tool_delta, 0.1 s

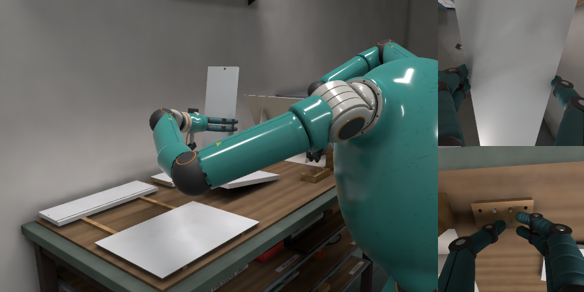R 340 385 1383, 1 100 0, -66 0 -75, 13, tips 0 -16 145, 12 15 147, -12 15 147. L -10 228 1245, 63 17 76, -77 -1 64, 110, tips 0 65 146, 12 -63 147, -12 -63 147. Base. Camera 480, -1 24 97, 100 3 0

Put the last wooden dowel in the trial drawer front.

R500499517500500500499t500500500i500499500m500500499 L499500500500500500485t500461500i500535501m500533501 B500500500
